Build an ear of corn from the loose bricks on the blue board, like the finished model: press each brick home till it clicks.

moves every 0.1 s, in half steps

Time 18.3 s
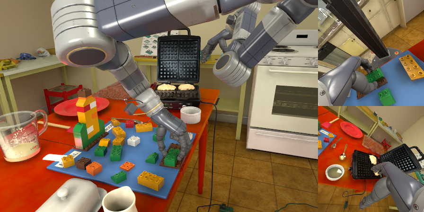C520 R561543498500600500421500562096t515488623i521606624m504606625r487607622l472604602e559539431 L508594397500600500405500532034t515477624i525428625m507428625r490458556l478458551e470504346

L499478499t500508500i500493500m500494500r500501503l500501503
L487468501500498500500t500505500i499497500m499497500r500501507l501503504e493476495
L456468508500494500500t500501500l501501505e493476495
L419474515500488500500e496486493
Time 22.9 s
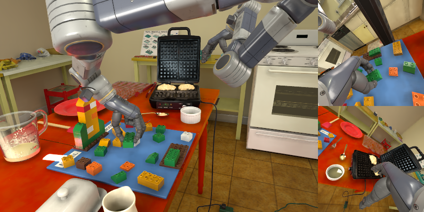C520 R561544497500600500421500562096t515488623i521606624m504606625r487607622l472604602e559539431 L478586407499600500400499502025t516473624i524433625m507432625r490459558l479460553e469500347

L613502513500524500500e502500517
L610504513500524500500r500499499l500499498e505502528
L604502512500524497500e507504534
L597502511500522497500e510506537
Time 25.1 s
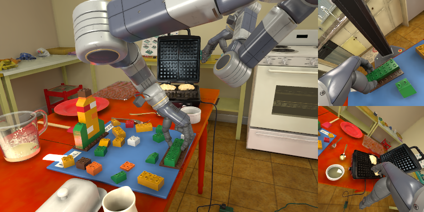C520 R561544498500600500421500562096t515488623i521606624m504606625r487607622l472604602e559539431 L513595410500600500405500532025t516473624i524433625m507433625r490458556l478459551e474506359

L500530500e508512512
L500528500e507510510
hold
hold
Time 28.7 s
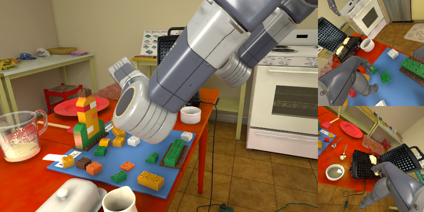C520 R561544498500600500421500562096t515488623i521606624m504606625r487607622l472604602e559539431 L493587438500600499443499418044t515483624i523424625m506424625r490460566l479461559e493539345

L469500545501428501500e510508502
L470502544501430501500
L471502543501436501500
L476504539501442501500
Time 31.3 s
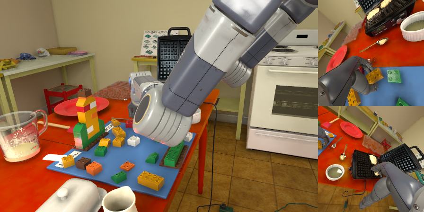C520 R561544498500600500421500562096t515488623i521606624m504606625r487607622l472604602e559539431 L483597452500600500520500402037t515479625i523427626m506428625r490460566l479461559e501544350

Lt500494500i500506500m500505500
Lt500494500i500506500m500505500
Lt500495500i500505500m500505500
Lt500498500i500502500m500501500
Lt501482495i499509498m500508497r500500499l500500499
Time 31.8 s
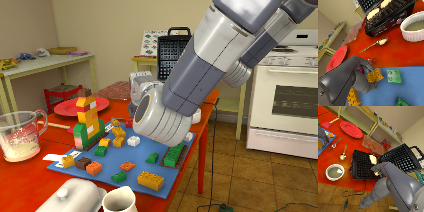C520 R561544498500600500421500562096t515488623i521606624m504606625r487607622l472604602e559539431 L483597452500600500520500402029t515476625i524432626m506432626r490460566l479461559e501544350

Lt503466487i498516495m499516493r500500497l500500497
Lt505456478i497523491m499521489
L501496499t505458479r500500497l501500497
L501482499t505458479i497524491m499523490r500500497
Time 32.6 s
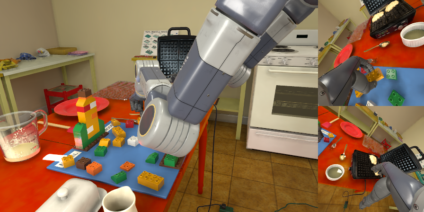C520 R561544498500600500421500562096t515488623i521606624m504606625r487607622l472604602e559539431 L488586444500600500531501405025t515473624i525433625m506433625r490460559l479460554e504547344

L559482399499446501500
L562492396499436501500r500499498l500499498
L559494399500434500500
L556494404499436499500
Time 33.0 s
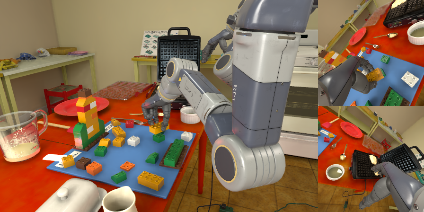C520 R561544498500600500421500562096t515488623i521606624m504606625r487607622l472604602e559539431 L500584423500600501571501429025t515473624i525433625m506433625r490459557l478459551e536557333

L553494410497440500500r500499499l500499499
L546500420497448500500
L539508431497456500500
L527518453499466501500t506457479r499498499e577470489
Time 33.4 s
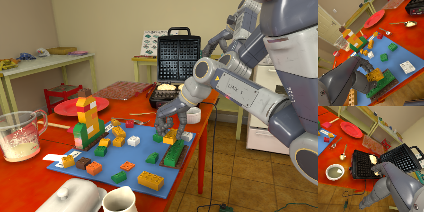C520 R561544498500600500421500562096t515488623i521606624m504606625r487607622l472604602e559539431 L509584407500600501592500460025t515473624i525433625m506433625r490458556l478458551e569552329

L515524472499476501500
L508520488497486500500
L503510494
L501504499500498500500
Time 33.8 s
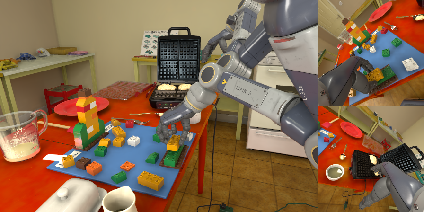C520 R561544498500600500421500562096t515488623i521606624m504606625r487607622l472604602e559539431 L510587405500600500595500468025t515473624i525433625m506433625r490457555l478458551e575549329

hold
hold
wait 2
L502504496
L503508497
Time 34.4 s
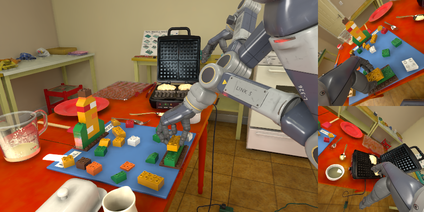C520 R561544498500600500421500562096t515488623i521606624m504606625r487607622l472604602e559539431 L510588405500600500595500469025t515473624i525433625m506433625r490457555l478458551e575549329

L503512497
L501512499
L501514499
L503518497
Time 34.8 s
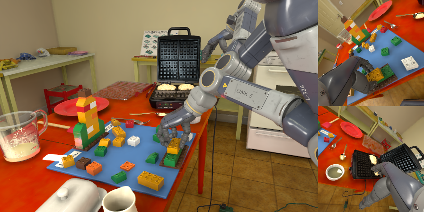C520 R561544498500600500421500562096t515488623i521606624m504606625r487607622l472604602e559539431 L511590405500600500595501469025t515473624i525433625m506433625r490457555l478458551e575549328

L503528497
L503532497
L504530496
L504530496
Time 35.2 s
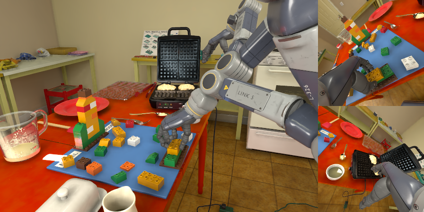C520 R562544497500600500421500562096t515488623i521606624m504606625r487607622l472604602e559539431 L511591405499600501595502469025t515473624i525434625m506433624r490457555l478458551e576548328

hold
hold
L503516497t504466487i497517495m499516494
L501504499t501488497i499506498m500506498
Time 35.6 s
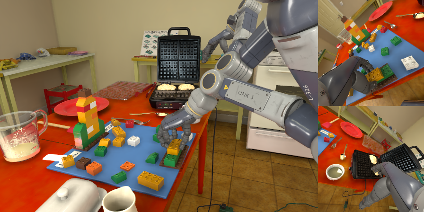C520 R561544498500600500421500562096t515488623i521606624m504606625r487607622l472604602e559539431 L511591404499600501595501469025t515473624i524433625m506433625r490457555l478458551e576549328

L501500499t500501500i500499500m500499500
L503498497t500502500i500498500m500498500
L503496497t500502500i500497500m500497500
L501492499t500503500i500496500m500497500
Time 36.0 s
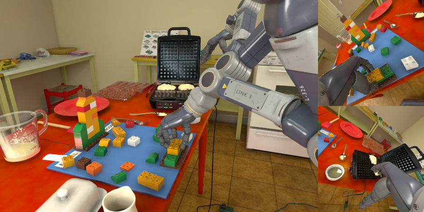C520 R561544498500600500421500562096t515488623i521606624m504606625r487607622l472604602e559539431 L511591405500600500595500469030t515476624i524431625m506431625r490457555l478458551e575549328

L499478501t500509500i500492500m500492500r500502504l500502504
L495468510t500507500i500494500m500494500l500501503
L486470532500508500500t500504500m500497500r500502507l501502505
L475476553500514500500r500500504l501501502e413534529
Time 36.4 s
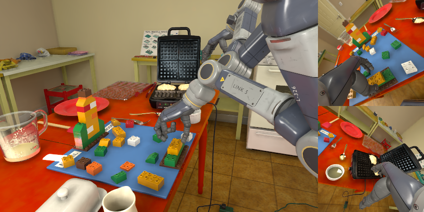C520 R561544498500600500421500562096t515488623i521606624m504606625r487607622l472604602e559539431 L510586407500600500595500468045t515483624i524424625m506424625r490459559l478459554e570552331

L469484558500518500500t500499500r500500502l500500502e393532528
L473496547500520500500i499500500r500500502l500500502e418520524
L480504537500522500500e478506529
L484502539501524499500r500500502e527494546
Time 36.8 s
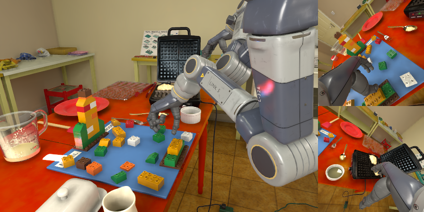C520 R561544498500600500421500562096t515488623i521606624m504606625r487607622l472604602e559539431 L503584419500600499588500453044t515483624i524424625m506424625r490459564l478460557e555556337

L483500543501524499500r500500502l501500502e542488560
L478512544503528500500e526488555
L477526546503532500500e507492543
L485532531501528501500r500501501l500501501
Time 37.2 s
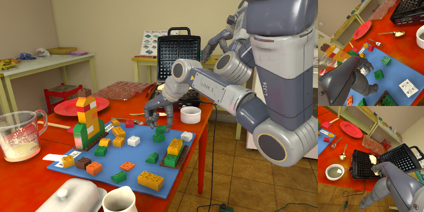C520 R561544498500600500421500562096t515488623i521606624m504606625r487607622l472604602e559539431 L499587429500600499576499435044t515483624i523424625m506424625r490459566l479460559e560554348

L492530512501522501500
L499520501501514501500
L500508497
L500502497
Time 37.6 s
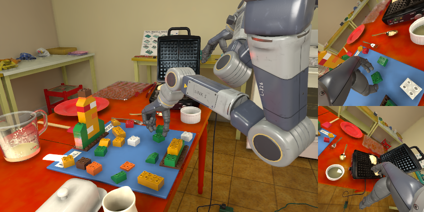C520 R561544498500600500421500562096t515488623i521606624m504606625r487607622l472604602e559539431 L498591431499600500569500427044t515483624i523424625m506424625r490460566l478461560e558554348

L500500500501500499500
hold
hold
hold
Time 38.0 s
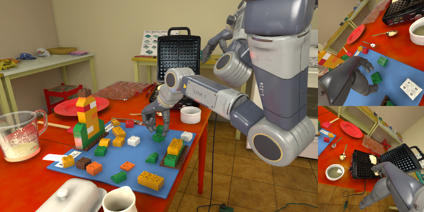C520 R561544498500600500421500562096t515488623i521606624m504606625r487607622l472604602e559539431 L498591431500600500569500427044t515483624i523424625m506424625r490460566l478461560e558554348

L501512499
L501526499
L500528497
L500520497
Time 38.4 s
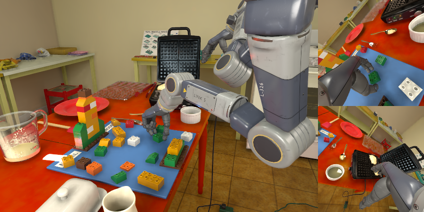C520 R561544498500600500421500562096t515488623i521606624m504606625r487607622l472604602e559539431 L498595431500600500569500427044t515483624i523424625m506424625r490460566l478461560e558555347

L500512497
hold
hold
hold
Lt500495500i500505500m500505500
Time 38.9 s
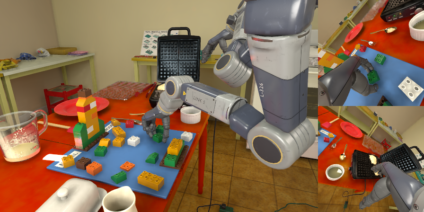C520 R561544498500600500421500562096t515488623i521606624m504606625r487607622l472604602e559539431 L497597431500600500569500427044t515482624i523424625m506424625r490460566l478461560e558555347

hold
Lt500495500i500505500m500505500
Lt500496500i500505500m500505500
Lt500496500i500505500m500504500
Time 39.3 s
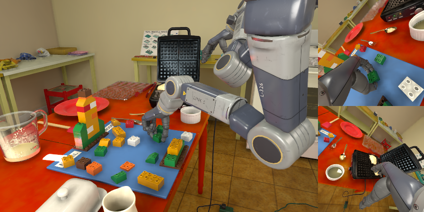C520 R561544498500600500421500562096t515488623i521606624m504606625r487607622l472604602e559539431 L497597431500600500569500427031t515477625i523431625m506431625r490460566l478461560e558555347

Lt500496500i500505500m500505500
Lt500499500i501500500m500501500
Lt501483495i499507498m500507497r500500498l501499499
Lt503467488i498515495m499514494r500500497l501500497
Lt505457480i497521492m499520490r500500497l501500497
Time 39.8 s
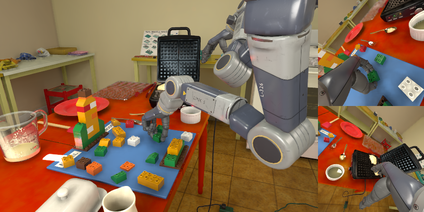C520 R561544498500600500421500562096t515488623i521606624m504606625r487607622l472604602e559539431 L498597431500600500569500427026t515474624i523433625m506433625r490460565l479461559e558555347

L501488499t505459481i497522492r500500497l501500497
L501466499t505459481i497523492m499522491r500500497l501499497
L517448487500494500500r500500497e500502492
L544440462499480501500r500500497l500500498e486508453
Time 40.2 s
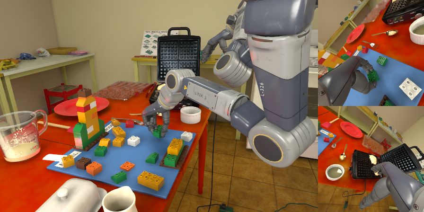C520 R561544498500600500421500562096t515488623i521606624m504606625r487607622l472604602e559539431 L499591430500600500570500429025t515473624i522433625m507433625r490460561l479460555e558555346

L560450447499464501500t505459480m499521490r500499497l500500498e456514426
L564472443500454500500e421512429
L556494448500452500500r500499498l500499498e417506454
L537512463500458500500
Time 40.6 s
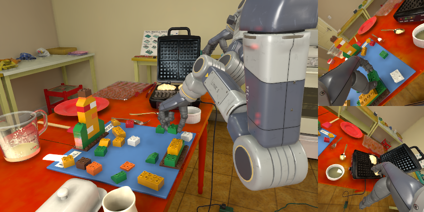C520 R561544497500600500421500562096t515488623i521606624m504606625r487607622l472604602e559539431 L512584420500600500588501453025t515473624i523433625m508433625r490459558l479460553e543557332

L522522477500468500500
L512518486499482499500i498522492r500499499l500499499
L506508495499492499500
L502502496
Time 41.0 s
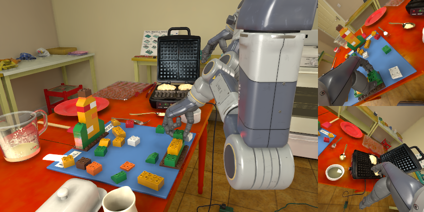C520 R561544498500600500421500562096t515488623i521606624m504606625r487607622l472604602e559539431 L515587417500600500594500467025t515473624i523433625m508433625r490459557l478459551e541557332

Lr499499499
hold
hold
L501500499
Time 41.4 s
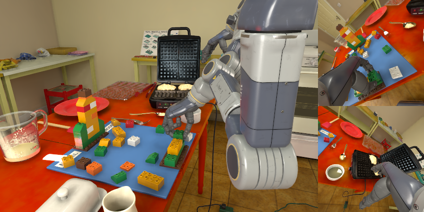C520 R561544498500600500421500562096t515488623i521606624m504606625r487607622l472604602e559539431 L515588417500600500595500468025t515473624i524433625m508433625r490458556l478459551e541557332

hold
hold
L499504493e472498493
L499510487500498500500e447496489
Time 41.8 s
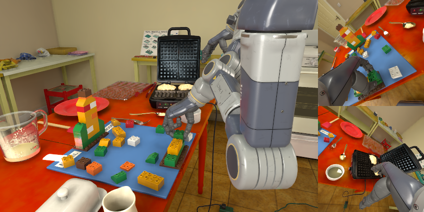C520 R561544498500600500421500562096t515488623i521606624m504606625r487607622l472604602e559539431 L515588417500600500595500467025t515473624i524433625m508433625r490458556l478459551e539557331

L498512489e455496493
L500512494e477498496
L500514497e487498498
L501514499
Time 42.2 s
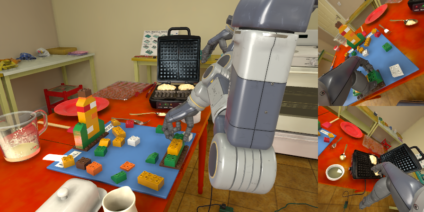C520 R561544498500600500421500562096t515488623i521606624m504606625r487607622l472604602e559539431 L515590415500600500595500468025t515473624i524433625m508433625r490458556l478459551e532556330

L501518499t506458480m497522489r500499500
L502520496
L502520496
L502520496497500500500t505458480m498520491
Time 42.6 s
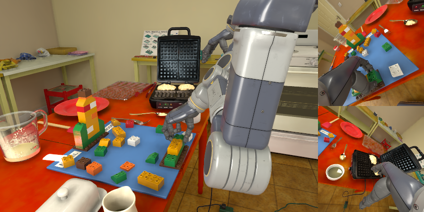C520 R561544498500600500421500562096t515488623i521606624m504606625r487607622l472604602e559539431 L515591416500600501595501468025t515473624i523434625m507434624r490457556l478459551e530556329

hold
hold
hold
Le490498501
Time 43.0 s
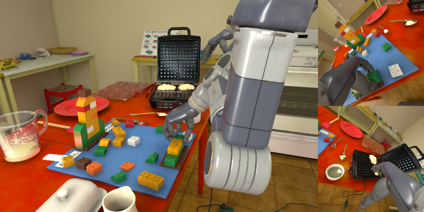C520 R561544498500600500421500562096t515488623i521606624m504606625r487607622l472604602e559539431 L515591416499600501595501468025t514473624i523433625m505433624r490457556l478459551e530556329

Le477496502
Le469496504
L500514497t503475492i499512497m500512496e473496506
L500506497t500498500i500501500m500501500
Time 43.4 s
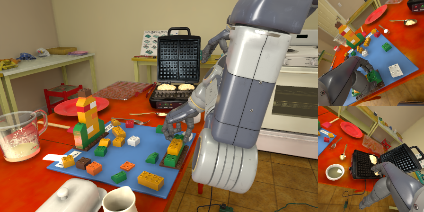C520 R561544498500600500421500562096t515488623i521606624m504606625r487607622l472604602e559539431 L515591416499600501595501468026t514474624i523433625m505433625r490457556l478459551e525555330

L500500497t500501500i500499500m500499500
L500498497t500502500i500497500m500498500
L500496497t500502500i500496500m500497500
L500494497t500507500i500493500m500493500r500501502l500501501
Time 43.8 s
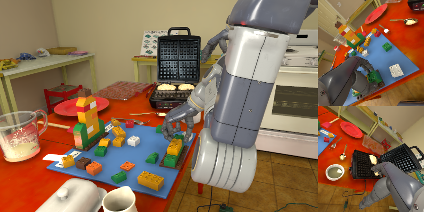C520 R561544498500600500421500562096t515488623i521606624m504606625r487607622l472604602e559539431 L514591415500600500595500468033t514477624i523429625m505430625r490457556l478459551e525555331

L501490499t501508500i500494500m500492500r500503503l500501503
L503484500t501505500m501496500r500502506
L500478506500502500500r500501505l501501505
L492470515500506500500t500499500r500501504
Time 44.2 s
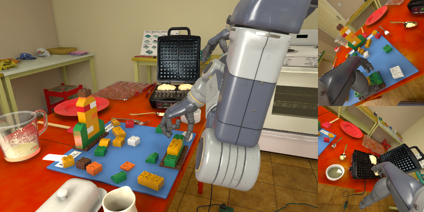C520 R561544498500600500421500562096t515488623i521606624m504606625r487607622l472604602e559539431 L514587417500600500594500467045t515483624i523424625m506424625r490460562l478460556e527556332

L488472528500520500500r500501503l500500503
L483484540500538500500r500500502l500500502
L477496546501554499500r500500502
L476504547501564499500r500499502
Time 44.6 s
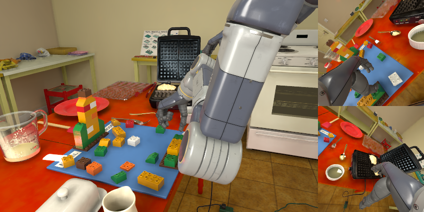C520 R561544498500600500421500562096t515488623i521606624m504606625r487607622l472604602e559539431 L510584426500600499579499439044t515482624i523424625m506424625r490460565l478460558e520554334

L478506547501570501500l501500501
L478508547500572500500
L478508547501572499500e413456507
L477506549501572499500
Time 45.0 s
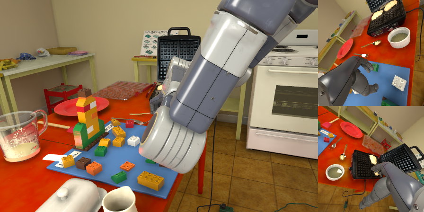C520 R561544498500600500421500562096t515488623i521606624m504606625r487607622l472604602e559539431 L506586435500600499543499410044t515482624i523424625m506424625r490460566l479460559e505547335

L477506546501570499500
L480508543501566499500
L483510538501558499500
L486512529501550499500
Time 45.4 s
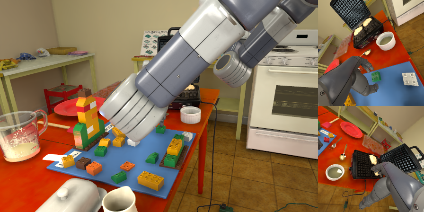C520 R561544498500600500421500562096t515488623i521606624m504606625r487607622l472604602e559539431 L501588445500600499495499400044t515482624i523424625m506424625r490460566l479460559e489535342

L489514518501540499500
L494514508501528499500
L497512503501516501500e492490512
L501506499501508501500
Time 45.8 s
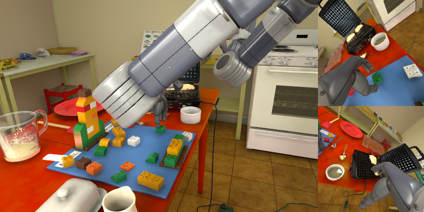C520 R561544498500600500421500562096t515488623i521606624m504606625r487607622l472604602e559539431 L499591448500600500473500404044t515482624i523424625m506424625r490460566l479460559e486531347

L501502499500504500500
hold
hold
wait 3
L502514496
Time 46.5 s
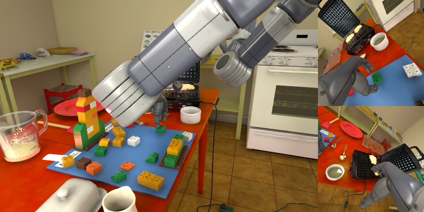C520 R561544498500600500421500562096t515488623i521606624m504606625r487607622l472604602e559539431 L499591448500600500471500404044t515482624i523424625m506424625r490460566l479460559e485531347

L502528496
L503530497
L504522499
L501512499
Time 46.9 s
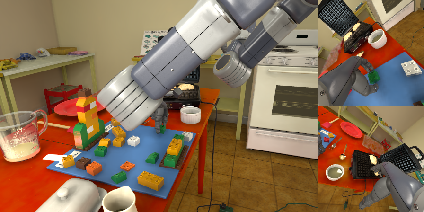C520 R561544498500600500421500562096t515488623i521606624m504606625r487607622l472604602e559539431 L500597448500600500472500404044t515482624i523424625m506424625r490460566l479460559e487533347

hold
hold
hold
Lt500495500i500505500m500504500
hold
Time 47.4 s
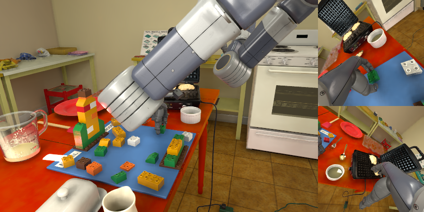C520 R561544498500600500421500562096t515488623i521606624m504606625r487607622l472604602e559539431 L500598448500600500472500404039t515480624i523427625m506426625r490460566l479460559e487533347

Lt500495500i500505500m500504500
Lt500496500i500505500m500504500
Lt500496500i500505500m500504500
Lt500496500i500505500m500504500
